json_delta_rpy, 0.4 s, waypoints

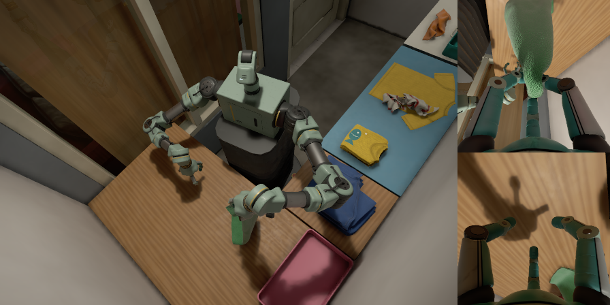R 387 -191 879, 0 -1 -100, -30 95 -1, 68, tips 0 -42 147, 36 21 147, -36 21 147. L 488 176 1187, 6 -46 -89, 79 56 -24, 5, tips 0 10 147, 12 -8 145, -5 -6 147. Base. Camera 674 439 2204, -32 -35 -88, -50 85 -16

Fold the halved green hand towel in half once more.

{"right": {"position": {"x": 0.0, "y": -0.1, "z": -0.1}, "thumb": {"thumb_x": 0.0, "thumb_y": -0.3, "thumb_z": 0.2}, "index": {"index_x": -0.1, "index_y": 0.0, "index_z": 0.1}, "middle": {"middle_x": -0.3, "middle_y": 0.1, "middle_z": 0.0}}, "left": {"position": {"x": 10.8, "y": -58.7, "z": 61.5}, "rotation": {"roll": -5.4, "pitch": -1.2, "yaw": -0.2}, "grip": 0.21, "thumb": {"thumb_x": 0.0, "thumb_y": -27.5, "thumb_z": -18.7}, "index": {"index_x": -29.6, "index_y": 17.6, "index_z": -23.6}, "middle": {"middle_x": 30.9, "middle_y": 20.6, "middle_z": -30.6}}, "base": {"forward": 0.1, "left": 0.0, "turn_left": 0.0}}
